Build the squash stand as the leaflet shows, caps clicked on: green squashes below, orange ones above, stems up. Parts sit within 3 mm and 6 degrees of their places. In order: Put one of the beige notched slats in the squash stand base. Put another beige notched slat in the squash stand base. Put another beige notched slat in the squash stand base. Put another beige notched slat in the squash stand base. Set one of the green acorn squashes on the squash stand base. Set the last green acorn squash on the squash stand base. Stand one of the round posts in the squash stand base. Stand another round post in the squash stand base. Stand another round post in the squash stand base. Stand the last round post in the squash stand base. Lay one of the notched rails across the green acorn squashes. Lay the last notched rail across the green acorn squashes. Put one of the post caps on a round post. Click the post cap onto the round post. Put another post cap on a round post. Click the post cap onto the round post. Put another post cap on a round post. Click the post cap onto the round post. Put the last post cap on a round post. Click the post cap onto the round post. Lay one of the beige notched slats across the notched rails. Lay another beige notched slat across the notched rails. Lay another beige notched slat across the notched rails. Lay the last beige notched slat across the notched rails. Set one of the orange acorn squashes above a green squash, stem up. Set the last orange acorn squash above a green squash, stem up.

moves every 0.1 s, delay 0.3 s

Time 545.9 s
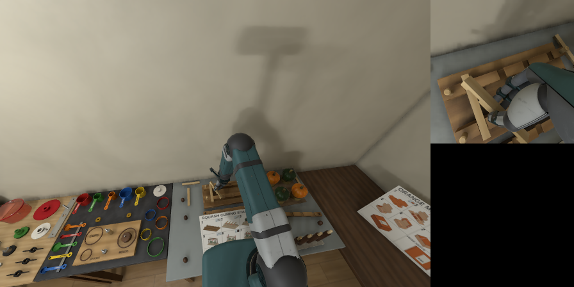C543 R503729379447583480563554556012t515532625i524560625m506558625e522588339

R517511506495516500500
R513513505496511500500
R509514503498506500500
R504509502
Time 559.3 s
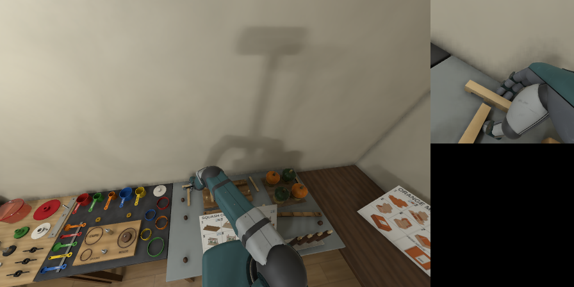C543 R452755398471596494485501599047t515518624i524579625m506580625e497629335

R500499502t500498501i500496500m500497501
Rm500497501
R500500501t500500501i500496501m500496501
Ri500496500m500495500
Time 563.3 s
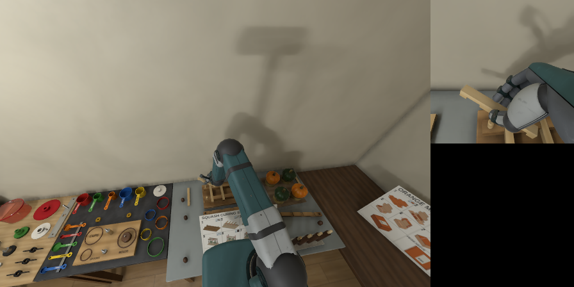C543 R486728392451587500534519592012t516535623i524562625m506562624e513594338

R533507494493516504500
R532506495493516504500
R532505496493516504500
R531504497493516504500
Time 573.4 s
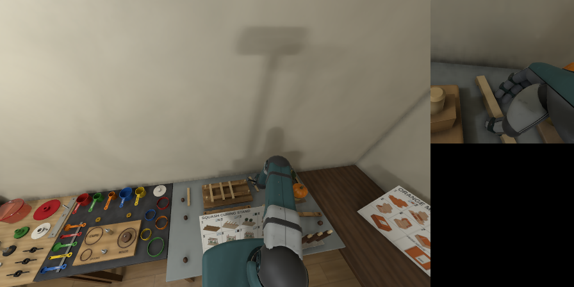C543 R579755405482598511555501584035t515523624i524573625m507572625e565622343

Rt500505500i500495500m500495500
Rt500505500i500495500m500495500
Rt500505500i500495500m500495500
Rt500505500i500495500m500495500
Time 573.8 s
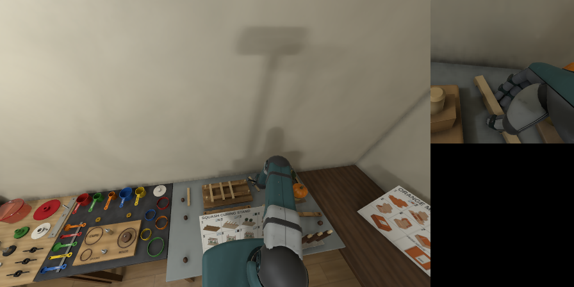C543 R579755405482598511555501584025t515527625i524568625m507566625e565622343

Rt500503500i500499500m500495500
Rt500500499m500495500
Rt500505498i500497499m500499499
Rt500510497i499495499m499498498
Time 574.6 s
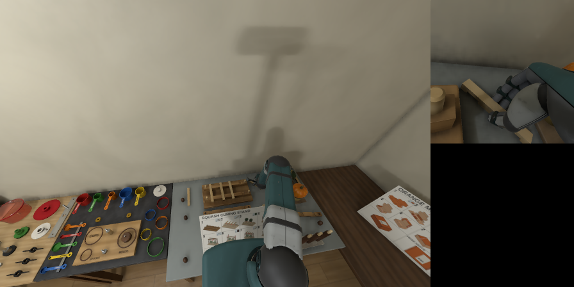C543 R579755405482598511555501584013t515532624i524562625m507559625e565622343

hold
R500494500
R500487499
R499476499499502502500
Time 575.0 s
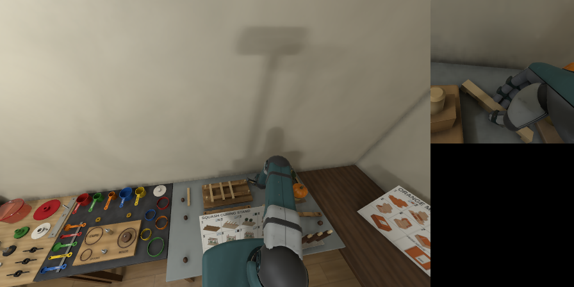C543 R579755405482598511555501584012t515534624i524561625m506559625e565622343

R497467498498504504500
R494464496497508508500
R490467493496511511500
R486472491495513512500
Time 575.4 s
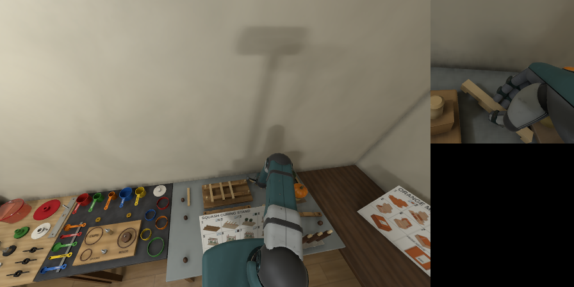C543 R578750405481598511556502583012t515534624i523562625m506559625e565617343

R483478489494514512500
R481485487494514512500
R479489487494514511500
R478493486493514511500
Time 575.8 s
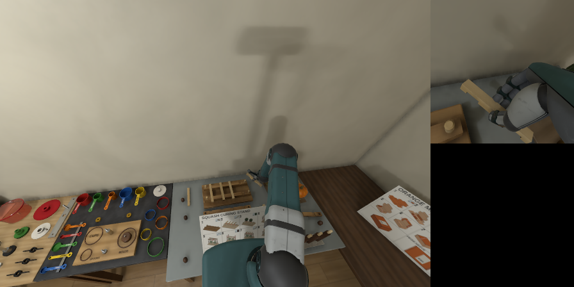C543 R574736402469595510566514573012t515534624i523562625m506559625e564602341

R478496486493514510500
R478499486493514510500
R479502486493515509500
R481507488492515508500
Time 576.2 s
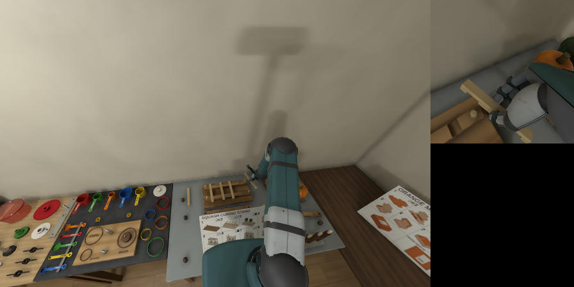C543 R565731397456589510576532556012t515534624i523562625m506559625e560594340

R484511490493513507500
R489515493495509504500
R494516496497505502500
R498511499
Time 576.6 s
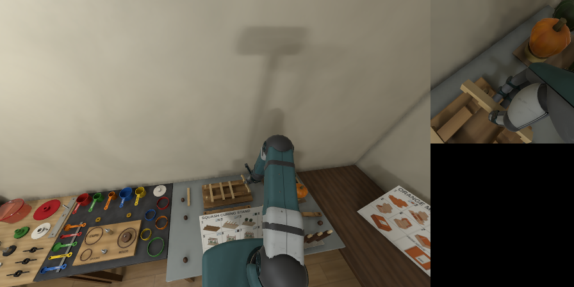C543 R557731391447584512581545538012t515534624i523562625m506559625e556592341

hold
hold
R500499500500500500500
R500500500
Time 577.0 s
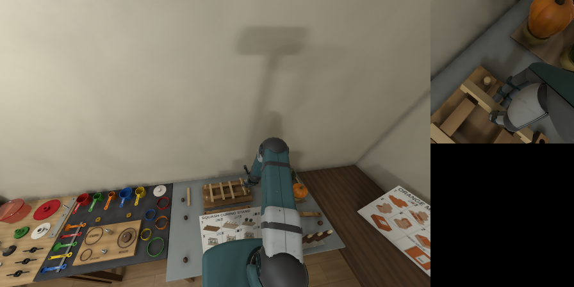C543 R553737389444582513582552525012t515534624i523562625m506559625e554597342

R500503500
R500507500499500500500
R500507500
R500505499
R500503498
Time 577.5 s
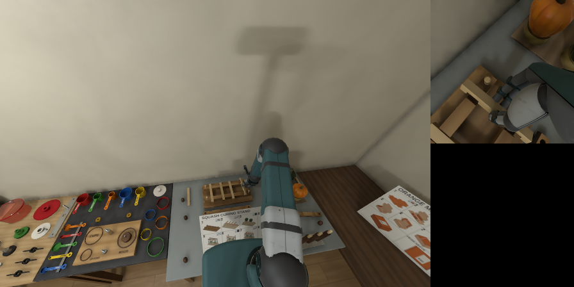C543 R553737389444582513582552525012t515534624i523562625m506559625e554597342

hold
R500501501
R500501503m500494497
hold
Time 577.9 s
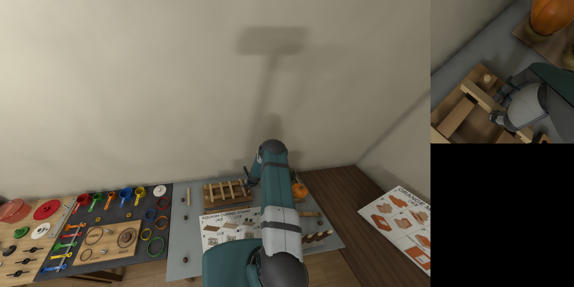C543 R553740389444582512582552525012t515534624i523562625m506559625e554599343

R500501499
hold
hold
hold
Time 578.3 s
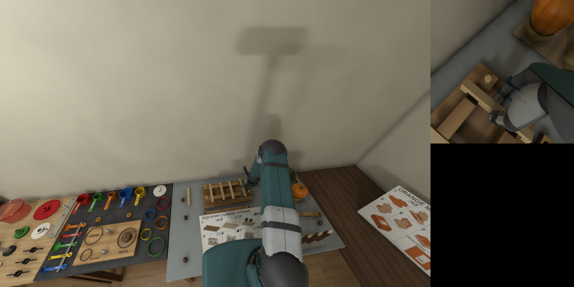C543 R553740389444582512582552525012t515533624i523561625m506559625e554600343

R501501500
R501502500t501507498i500496499m500496498
Rt500502500i500499500m500499500
Rt500499500i500501500m500501500
Rt500497500i500503500m500503500
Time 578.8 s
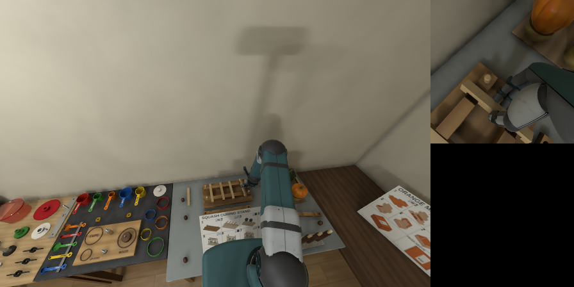C543 R553741389444582512582552525012t515533624i523561625m506559625e554600343

Rt500495500i500505500m500505500
Rt500494500i500507500m500508500
Ri500503500m500506500
Ri500501500
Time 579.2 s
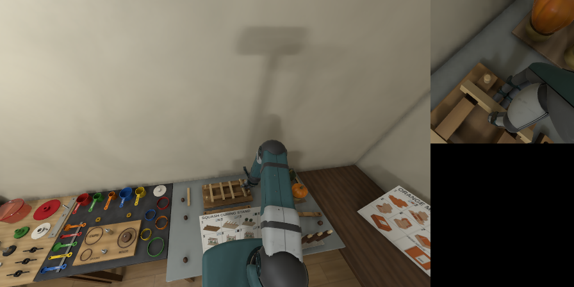C543 R553741389444582512582552525017t515531624i524563625m506561625e554601343

hold
R499499500
R498499499500499500500
R496499499
R495500500500499500500
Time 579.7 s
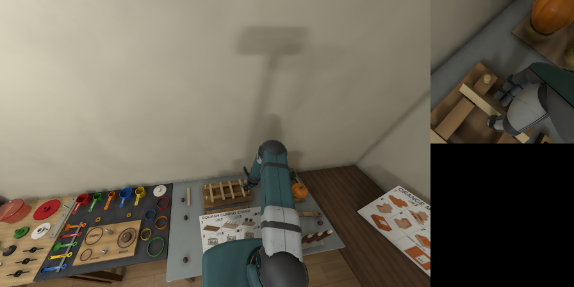C543 R553741389444582512582552525027t515526624i524568625m506568625e554601343

R495501500500499500500
R496501500
R496500499500499500500
R496500499
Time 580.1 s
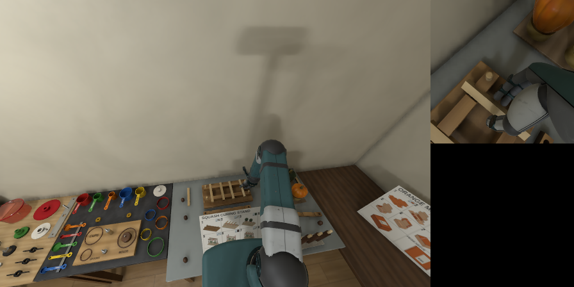C543 R551741389444582511581552525028t515525624i524568625m506568625e553600343

hold
hold
R502500501
R504499501500501500500
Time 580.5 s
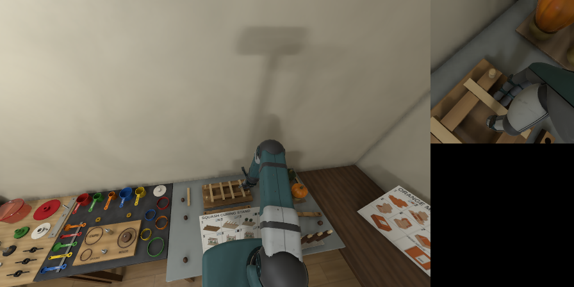C543 R550741389444582511581552527028t515525624i524568625m506568625e552600343

R504499501
R502500500
hold
hold
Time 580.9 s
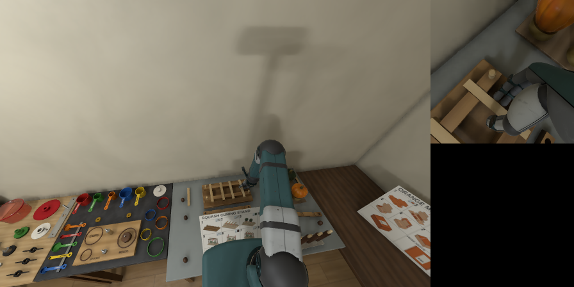C543 R551741389444582511581552526028t515525624i524568625m506568625e553600343

R500494500
R501488500
R501481500
R501475500
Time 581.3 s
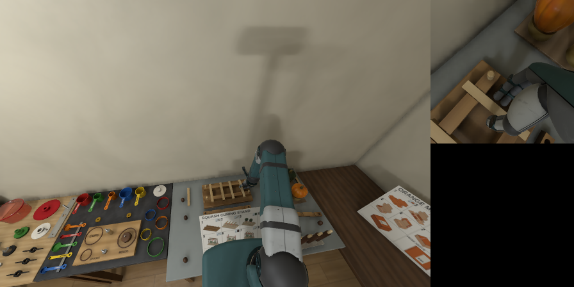C543 R551741389444582511581552526028t515525624i524568625m506568625e553600343

R505467502501497499500
R512463503503493497500
R526464506504490495500
R538468509505489493500
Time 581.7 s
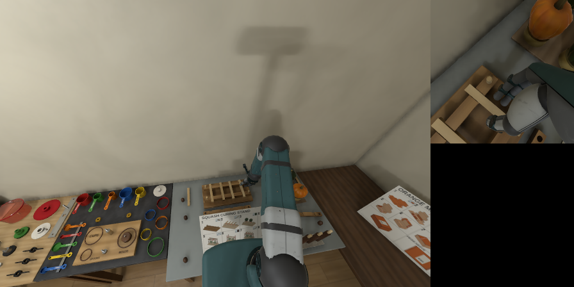C543 R552732389444582511581552526028t515525624i524568625m506568625e553594341

R546475512505489492500
R550482513505490491500
R553487513505491491500
R554489513504492490500
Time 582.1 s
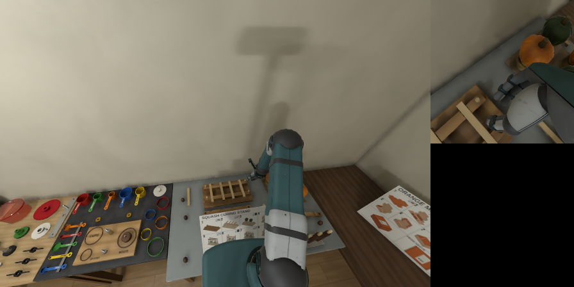C543 R562719391449585509581544539028t515525624i524568625m506568625e558582336

R554492512503492490500
R555494512503492490500
R555496512503492489500
R555497513502492489500
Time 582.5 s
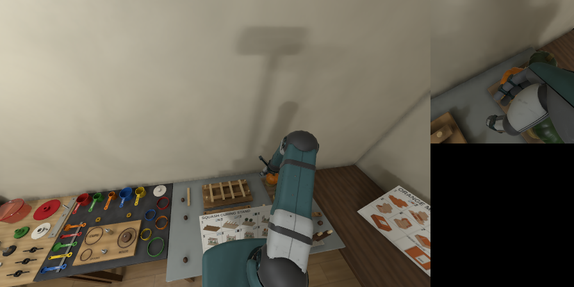C543 R586712397461592508579529554028t515525624i524568625m506568625e567581332

R554499512502492489500
R555500512502491488500
R554502512501490487500
R552505512500489486500
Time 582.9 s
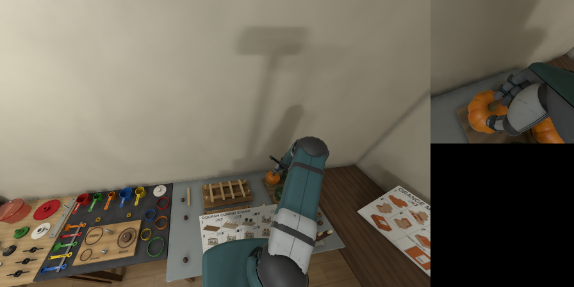C543 R610711403474596507575516564028t515525624i524568625m506568625e577586330

R546508511500489486500
R539511509500490487500
R526513506500493491500
R515514503500496495500
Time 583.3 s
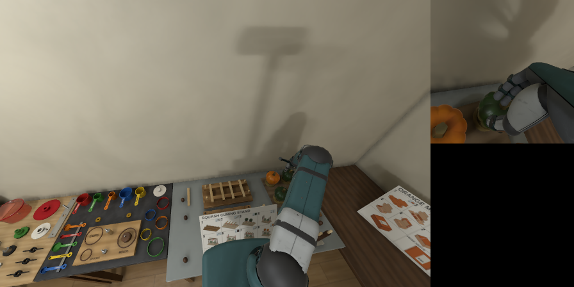C543 R632712408491600504566502575028t515525624i524568625m506568625e585596330

R507510501
R502504500501500499500
R500500500
hold
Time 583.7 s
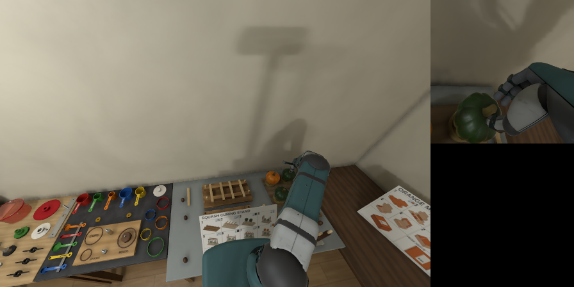C543 R643717410502600503559496581028t515525624i524568625m506568625e589606330

Ri500501500
Rt500493501i501510500m500504500
Rt499473501i500530498m500521500
Rt499455494i499547490m499540495
Rt501449483i497550482m498552485
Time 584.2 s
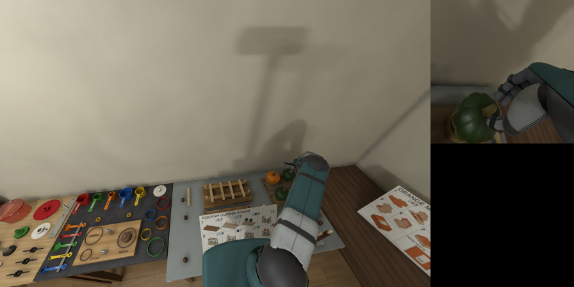C543 R643718410503600504559495581028t515525624i524568625m506568625e589607330

Rt500464482i497533484m498537486
Ri498516490
Rt501494494m499510494
Rt501497497
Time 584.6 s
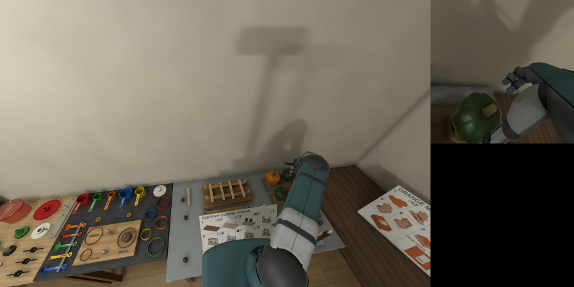C543 R643718410503600504559495581096t514483621i523614617m506607621e589607330

R500502500t501502502i500494505m500496504
R501510501t500511509i500488510m500489509
R501520503t500509507i500497502m500498501
R501529503t500501501i500496503m500496503
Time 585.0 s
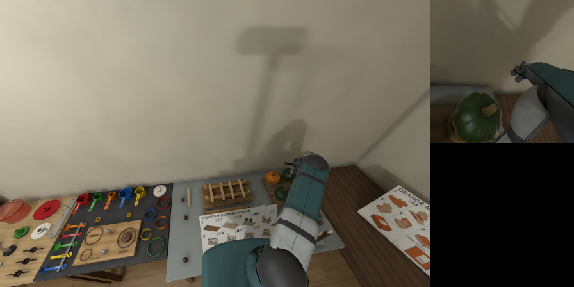C543 R643718410503600504559495581096t515465607i521629607m504629609e589607330

R501533503t500500499i500496503m500497503
R501533502t500500499i500495504m500495504
R500529500t500502501
R498521498
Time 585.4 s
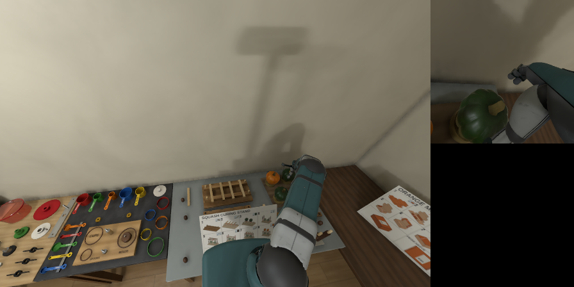C543 R643725411502600504559496581096t515472614i521623613m504623614e590615330

R498514496t500501501
R498506497i500498501m500498501
Rt500507504i500491504m500495502
Rt501516508i500484506m500491503
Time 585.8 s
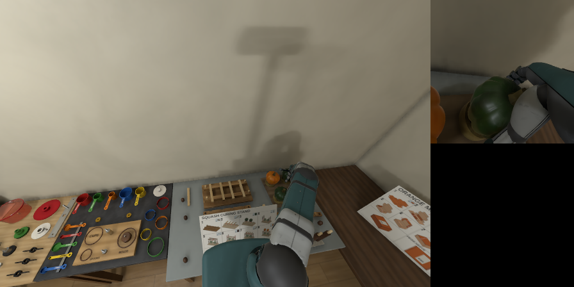C543 R643737411502600504559496581096t515473614i521618617m504619618e589627330

Rt501516507i500485505m500492502
Rt501516506i499485504m500494501
Rt501514503i499487503m500496500
Rt500514503i499483505m500492503
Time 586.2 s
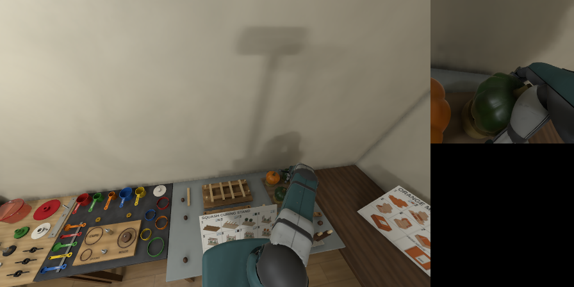C543 R643739411503600504559495581096t515480618i521612619m504614620e589628330

Rt500516502i500481506m500491504
Rt500514501i500480506m500491504
R498504497t500516501i499478506
hold
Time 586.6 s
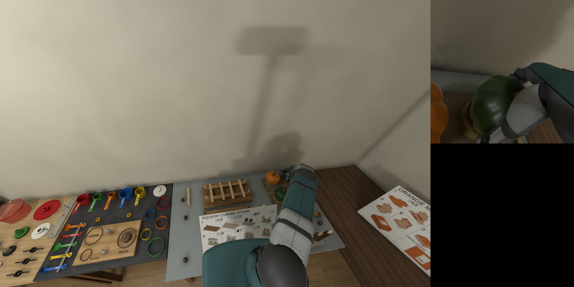C543 R643738411503600505559495581094t516497624i521605622m504606621e589628330

Rt501518501m500496501
Ri499478504
hold
R497504495
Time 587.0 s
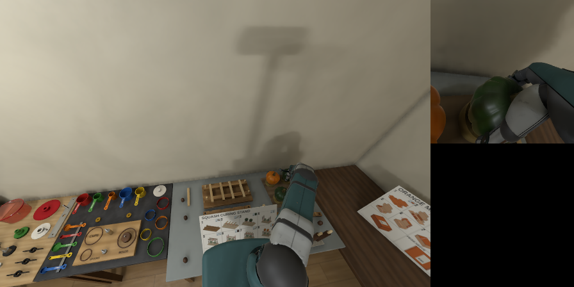C543 R643738411503600506559493580094t516496623i521606623m504602625e589628330

R497500495
R497495496
R497490496
R497484496
R495475492499499499500
R491465487499497498500t502536502i499468501m500481499
